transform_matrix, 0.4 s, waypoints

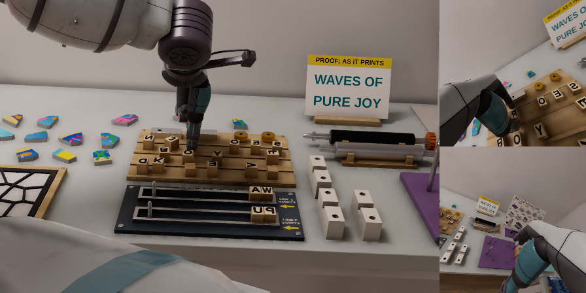R 774 -385 313, 0 0 -100, 100 0 0, 119, tips 21 -14 152, 30 130 154, 6 130 155. L 919 120 39, -1 0 -100, -88 -47 1, 13, tips 21 -35 153, 23 -81 154, 9 -54 93. Camera 26 -273 502, 84 32 -45, 37 -93 5
right matrix: 0.000 1.000 0.000 0.774 1.000 0.000 0.000 -0.385 0.000 0.000 -1.000 0.313; gripper: 0.119; thumb: 0.021 -0.014 0.152; index: 0.030 0.130 0.154; middle: 0.006 0.130 0.155
left matrix: 0.470 -0.882 -0.005 0.919 -0.882 -0.470 -0.003 0.120 0.000 0.006 -1.000 0.039; gripper: 0.013; thumb: 0.021 -0.035 0.153; index: 0.023 -0.081 0.154; middle: 0.009 -0.054 0.093

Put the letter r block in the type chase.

right matrix: 0.000 1.000 0.001 0.774 1.000 0.000 0.000 -0.385 0.000 0.001 -1.000 0.313
left matrix: 0.471 -0.882 0.007 0.919 -0.882 -0.471 0.003 0.120 0.000 -0.008 -1.000 0.033; gripper: 0.005; thumb: 0.021 -0.041 0.153; index: 0.023 -0.078 0.154
